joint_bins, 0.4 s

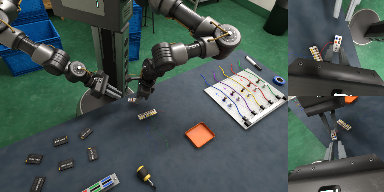R joints 78 -9 -117 89 -10 0 -103, 350 260 848, -22 79 -57, 97 26 0, 14. L joints 49 74 -69 136 -69 -16 70, 319 344 823, 7 -25 -97, -96 -27 0, 19. Torso joints 721. Camera 845 503 1502, -63 -15 -76, -32 94 8

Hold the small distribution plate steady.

117 119 124 111 131 132 123 32 127 119 115 117 137 119 119 0 128
